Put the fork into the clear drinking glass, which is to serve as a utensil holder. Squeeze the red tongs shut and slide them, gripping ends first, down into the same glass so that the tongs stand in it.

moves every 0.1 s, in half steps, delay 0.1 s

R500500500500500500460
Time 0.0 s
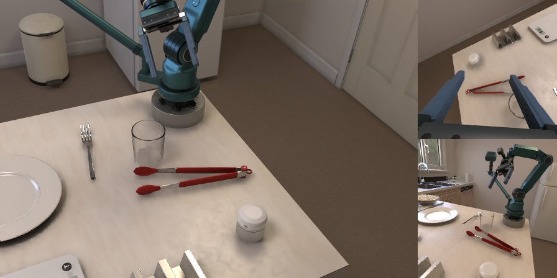C540 R494641473531561427407536491080

R486512502504498505460
R463532503510496510468
R438554506515494516500
R418570509517492520500
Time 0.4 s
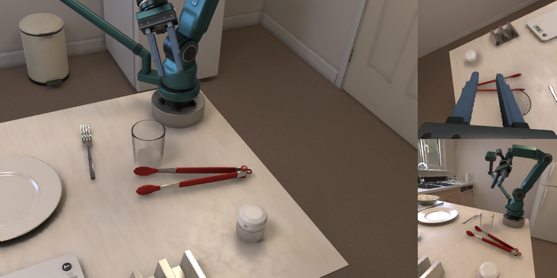C540 R489645473529566430406532490030

R406578512516490522500
R402582514513490522500
R401582516510488523500
R401582516509488522500
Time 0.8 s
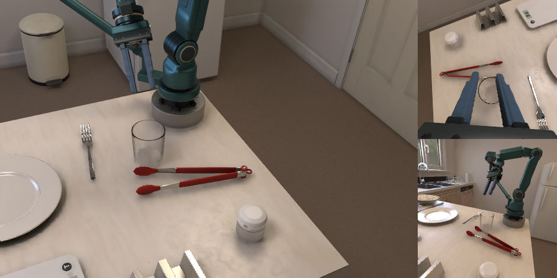C540 R473659476525574438403521486030

R401582519509488522500
R403584520507488520500
R404586521504488521500
R404586521504488521500
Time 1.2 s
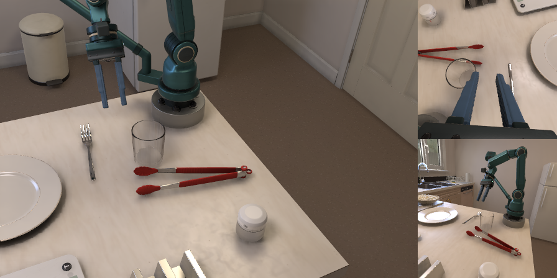C540 R454675479521580443403509478030

R413586520506488519500
R422584517504490518500
R443578510503492512500
R466570502503496510500
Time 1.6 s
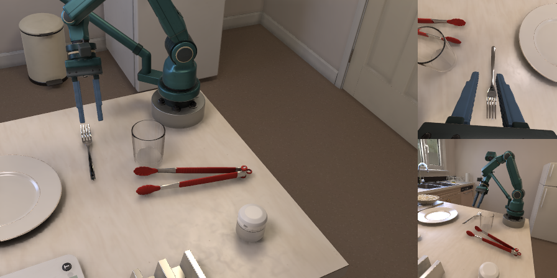C540 R443688482517582446404502472030

R484552498
hold
R498510499
R500502500500500500500
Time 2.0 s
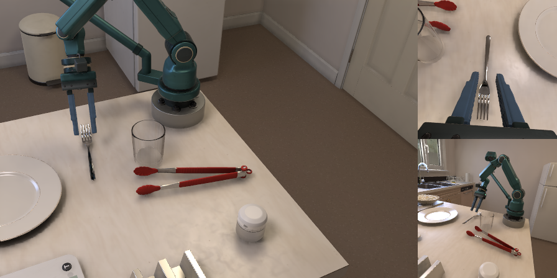C540 R441695481516583446404500472030

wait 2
R501502498
R505518494
R508536489
R507548488
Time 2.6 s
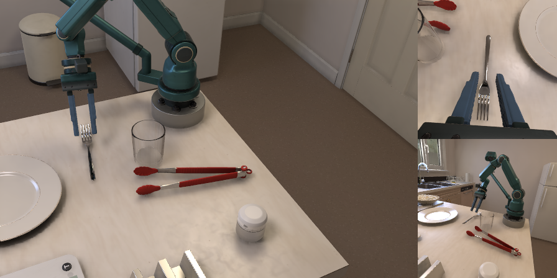C540 R441696481516583446404500472030

R506548489500498500500
R503538492
R502528494
hold
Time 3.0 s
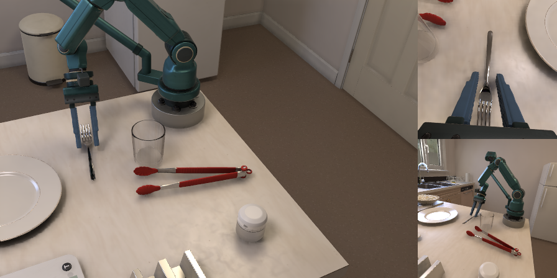C540 R442704479517583446404500471030

R500506497
hold
R500500500500500500470
hold
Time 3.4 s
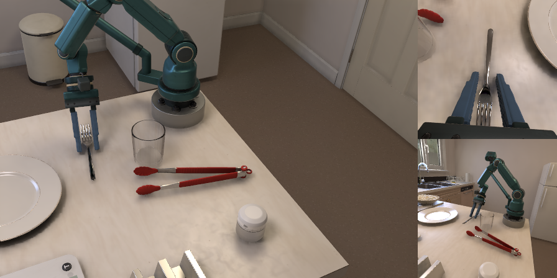C540 R442705479517583446404500471030

hold
hold
R500498500
R499482502
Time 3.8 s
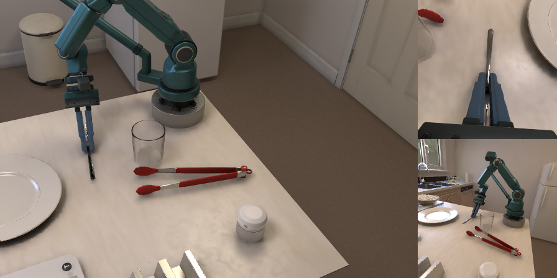C540 R442705479517583446404500471006

R499464502
R504452498498498509500
R508452493497494518500
R508468493497494518500
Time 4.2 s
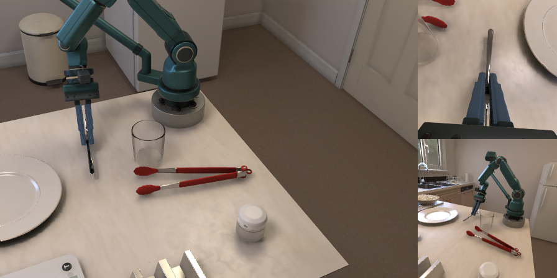C540 R443698479513583446405496470006

R504484495
hold
hold
hold
R505498494499494512500
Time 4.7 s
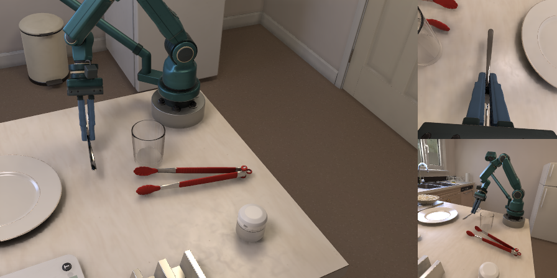C540 R443696478511583446406491468006

R511494486498490526500
R521490476498482546500
R527486470499476559500
R531480468501472568500
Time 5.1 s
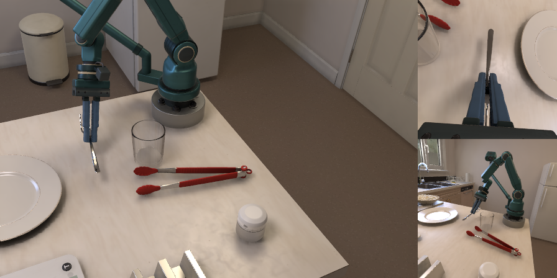C540 R447695473493583445416466458006

R533474469507472570500
R533468472513472567500
R531464475515474561500
R527466480515476551500
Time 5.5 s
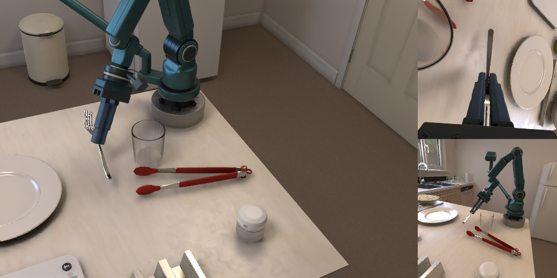C540 R452690469471580447440442445006

R522468487513482540500
R520470490513484530500
R519472492512486524500
R519470492515486524500
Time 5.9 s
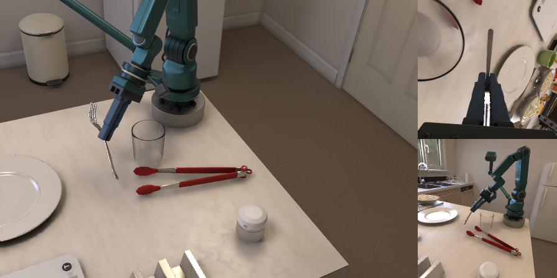C540 R456684467458576450461436434006

R522456491520482527500
R526440492525478534500
R532424494533472537500
R540408497541466538500
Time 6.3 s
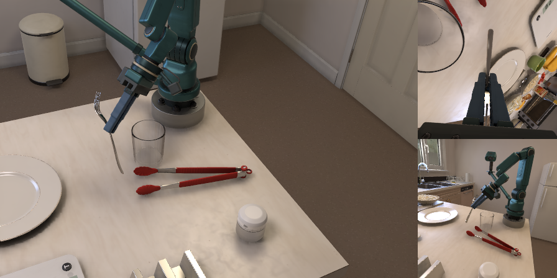C540 R460673466449574456483442421006

R545396506550460540500
R548390519559454539500
R547400530561452535500
R544426538563452529500
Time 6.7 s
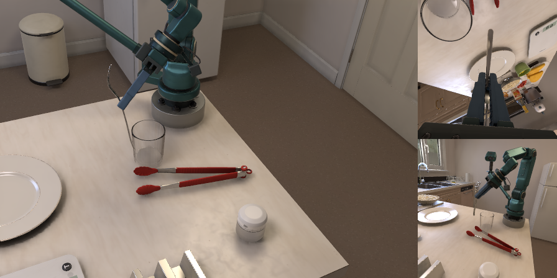C540 R469655469443575467517471406006

R537460540558458526500
R526496532546468519500
R516514522530480513500
hold
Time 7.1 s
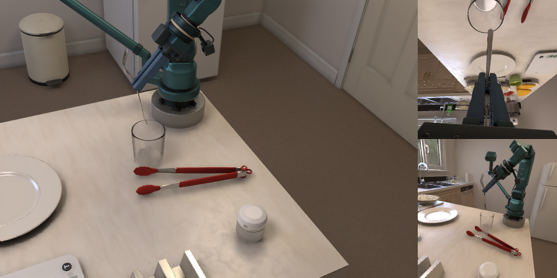C540 R474654474440576476536498407006

hold
R499502502
hold
R500500500500500500500
R498510499501500498500
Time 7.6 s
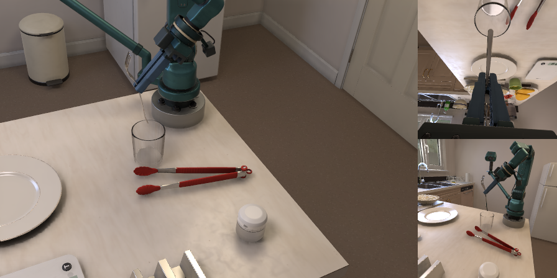C540 R474654475440577476536500407006

R495530496503500492500
R489558494505500486500
R486582495507500480500
R484594495508500479500
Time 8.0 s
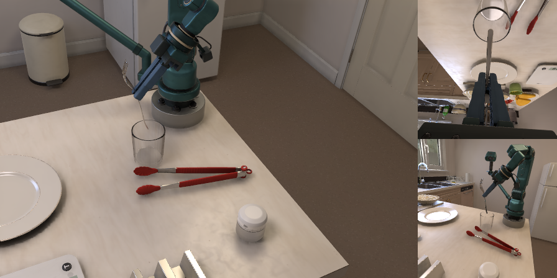C540 R472665474447582479536500407006

R485596496508500476500
R486584495507500480500
R491566496505500484500
R495544496503500490500
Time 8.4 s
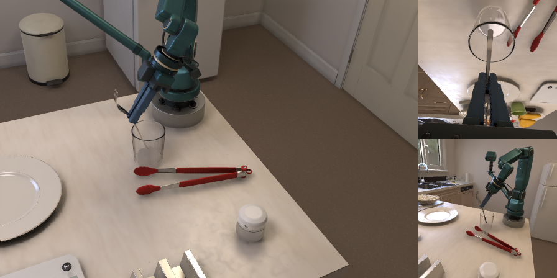C540 R470678473456588483536500407006

hold
hold
hold
R499500502500500500526
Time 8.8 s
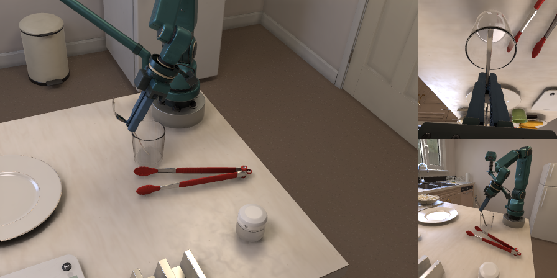C540 R469681473458589483536499407006

hold
hold
R500500500
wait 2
R515472504
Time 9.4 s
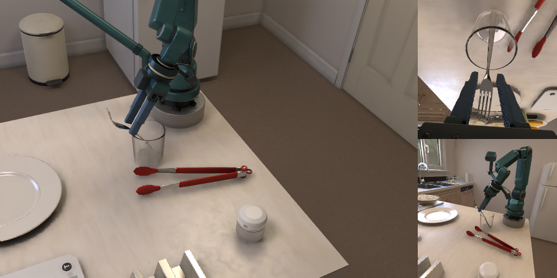C540 R469681473458589483536499407032

R532446507500500503500
R556444495497500508500
R576464479492504514500
R594494460487508520500
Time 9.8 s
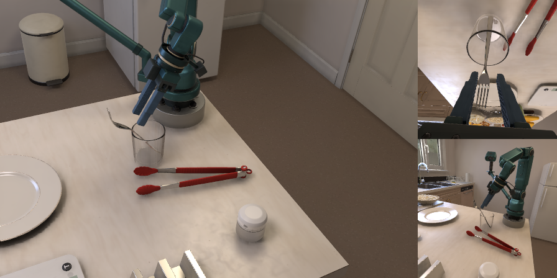C540 R479672471453586482535499406032

R606516452484510521539
R610538450482512521500
R611554455483516520500
R603568465484516518500
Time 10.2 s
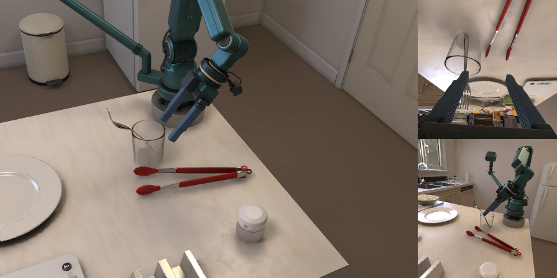C540 R498679463440577478528494404071

R594574475488518516500
R565576483492514511500
R536572489
R512554494
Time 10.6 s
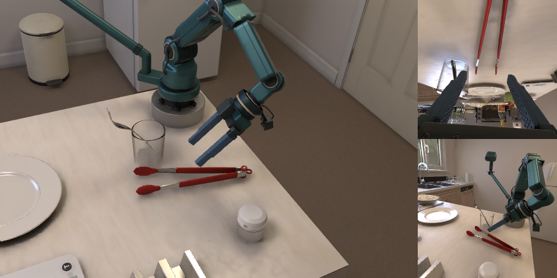C540 R509691460433571479521492403071

R502530497498500499500
hold
hold
hold
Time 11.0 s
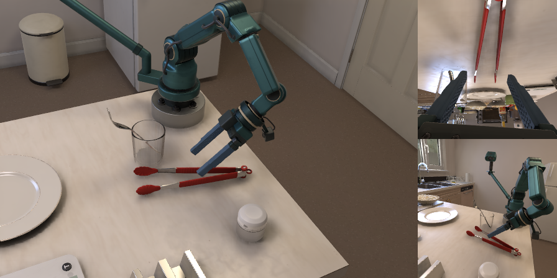C540 R509693460433572479521491403071

R495518496
R491538496
R488550493
R486548495
R491536496
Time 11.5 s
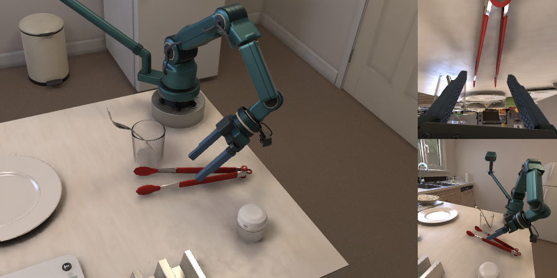C540 R507700459433572479521491403071

R494526498500500500460
R496514499500500500460
R498508499500500500460
R498504499501500498490
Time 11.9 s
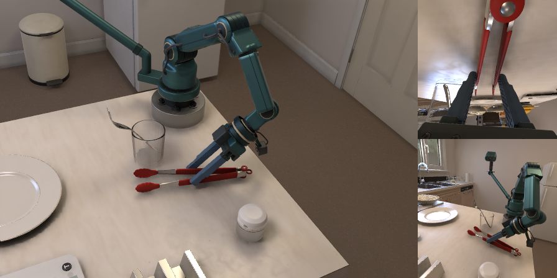C540 R506704459433571479521491403018

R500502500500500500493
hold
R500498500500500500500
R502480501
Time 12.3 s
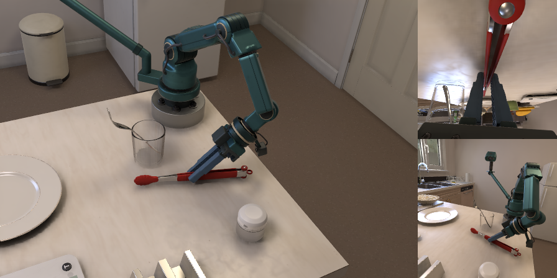C540 R506704459433571479521491403011

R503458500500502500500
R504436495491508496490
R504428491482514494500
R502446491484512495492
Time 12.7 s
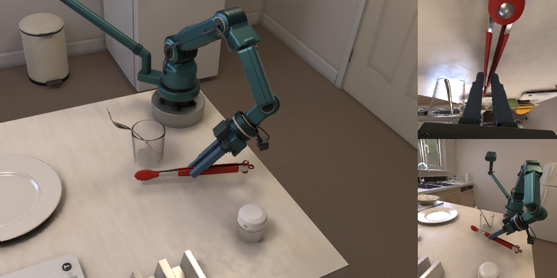C540 R507695458434572479517487402021

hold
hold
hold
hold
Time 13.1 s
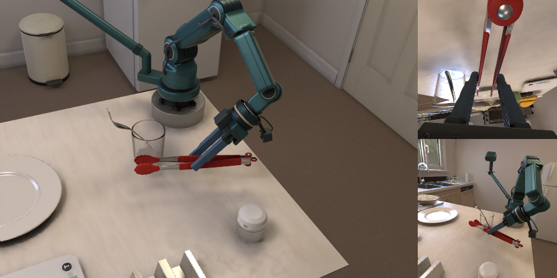C540 R507692458434572478514483403036

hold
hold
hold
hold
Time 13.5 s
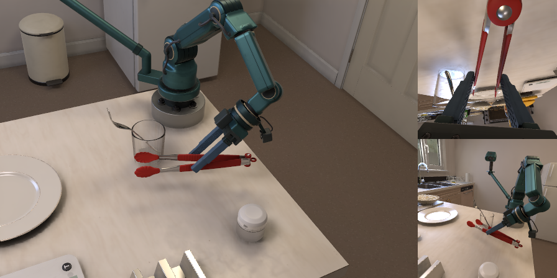C540 R507692458434572478514483403012

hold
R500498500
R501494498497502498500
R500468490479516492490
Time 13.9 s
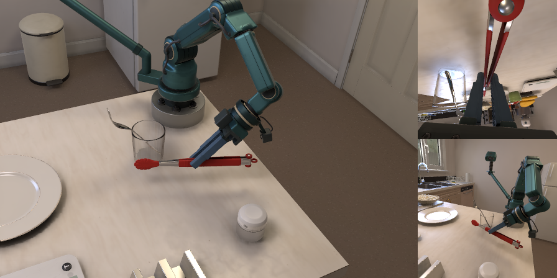C540 R507691457435572477513481403011

R497436480460532483500
R494404475439550475500
R491388478428562469500
R490386490423570465500
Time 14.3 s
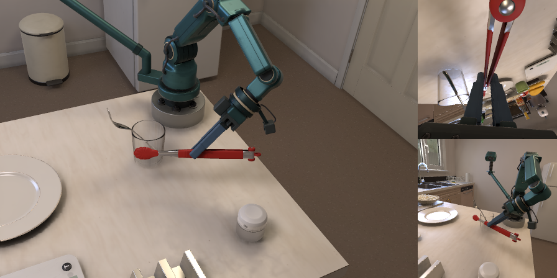C540 R506675454438573471480449416011

R488394503423574463500
R482406517425578459500
R475418526428580459500
R464428538430582460500
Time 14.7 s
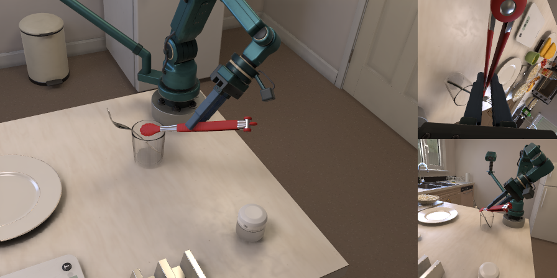C540 R503660456442574466440433457011

R455436544431582461500
R447442551431584461500
R442448551431584461500
R439456555430586463500
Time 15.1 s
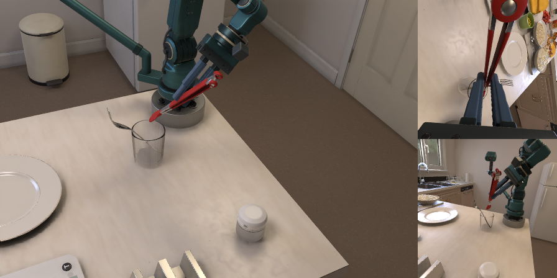C540 R493649465443574464418450528011

R438462553432584464500
R441470553433582465500
R444480548438574469500
R456500539450560477500
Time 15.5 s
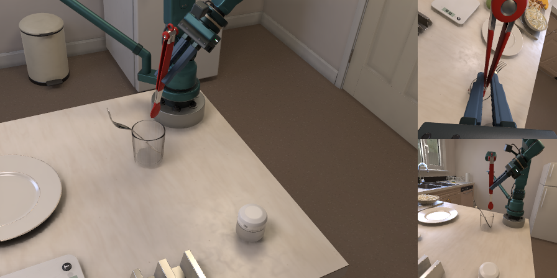C540 R483644474441571463437487576011

R468516526464542485500
R484518515480524493500
hold
R499502502
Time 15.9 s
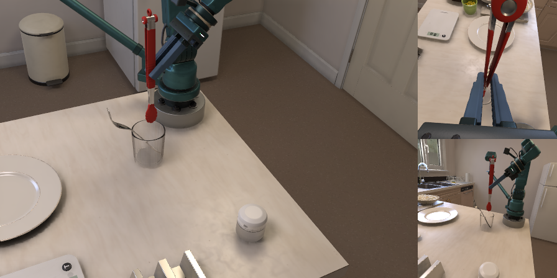C540 R480646477439570463448499585011

hold
hold
R502518501502500504500
R505536504503500510500
R506548505
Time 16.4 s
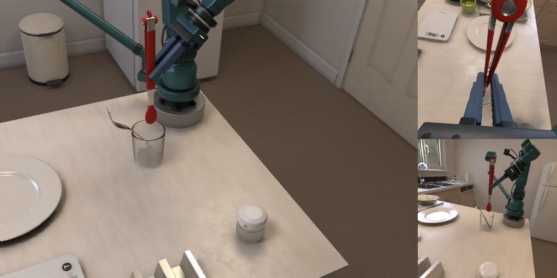C540 R480649477437569464448498586011

R508548503
R506546502
R503546502
R503536502
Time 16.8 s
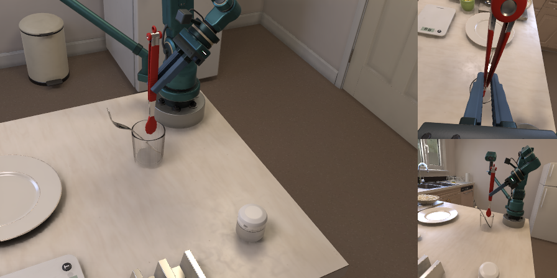C540 R481657477436567464448496585011

R502526501501500498519
R500516500
R496514499
R491522496
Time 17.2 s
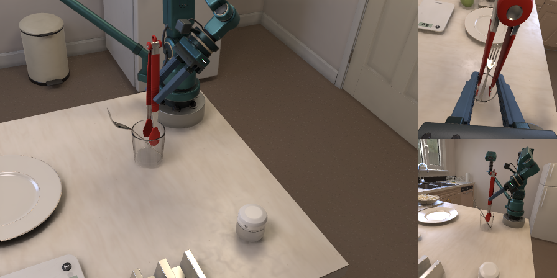C540 R481661477436568464448496585030

R488536493
R488544493
R491544496
R497532498
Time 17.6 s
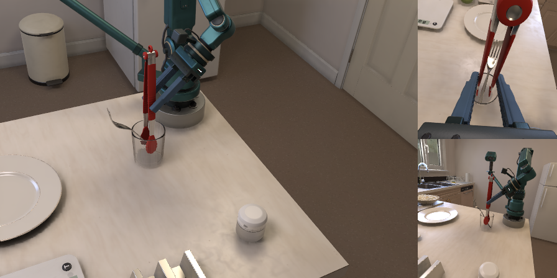C540 R479668476436568464448496586030

R498520499
hold
hold
R500500500
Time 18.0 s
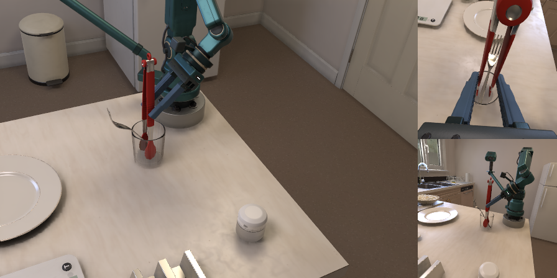C540 R479671476436568464448496585030

hold
hold
R500500500499500502538
hold
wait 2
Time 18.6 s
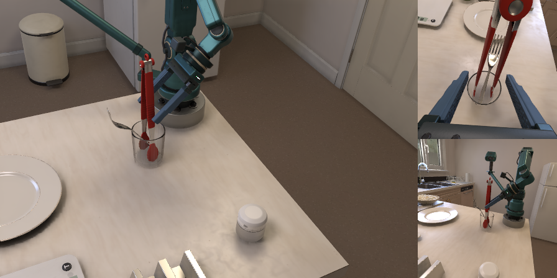C540 R479671476436567464448496585068

R508492503500500500512
R520480510
R536462519
R547444527
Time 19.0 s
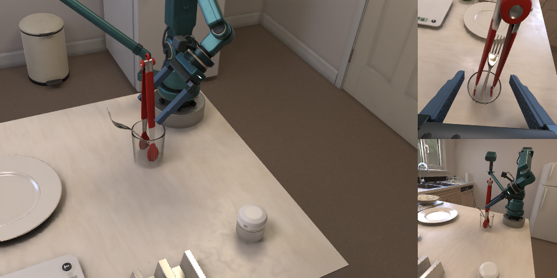C540 R481669477436567464448496585080

R548432533500506500500
R537422535501514498500
R521424533503522500500
R506432529503524500500
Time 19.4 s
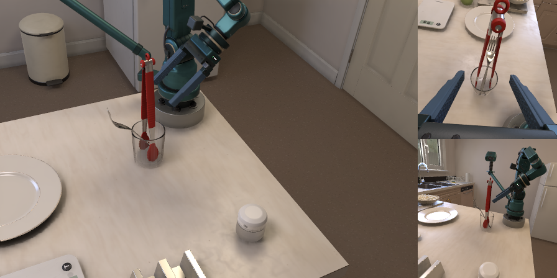C540 R488657483434568467452497588080

R499450522502520501500
hold
R496490505499506502500
R497498500
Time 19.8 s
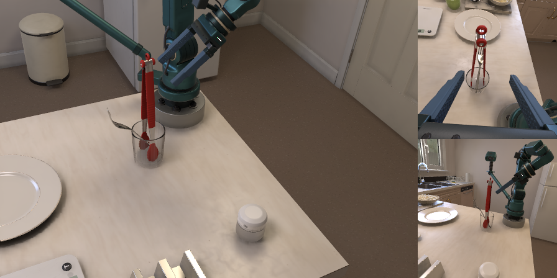C540 R489649486432568474461496592080

hold
hold
hold
hold
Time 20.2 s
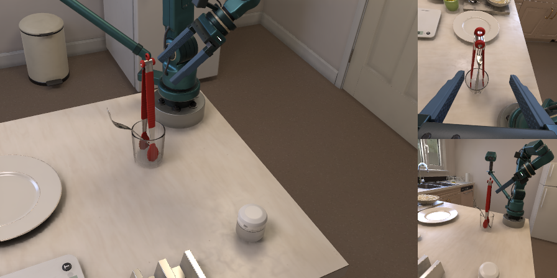C540 R488649486431568474462496592080

hold
hold
hold
hold
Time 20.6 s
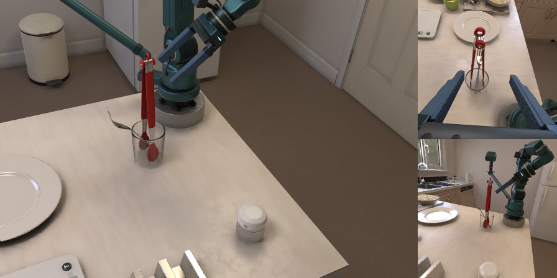C540 R488649486431568474462496592080

hold
hold
hold
hold
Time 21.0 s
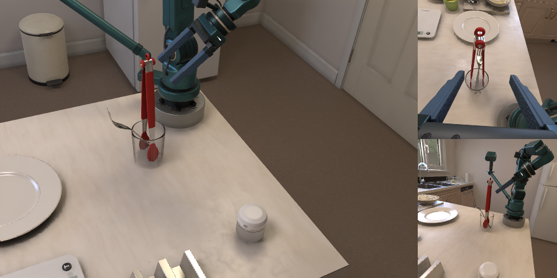C540 R488649486431568474462496592080

done
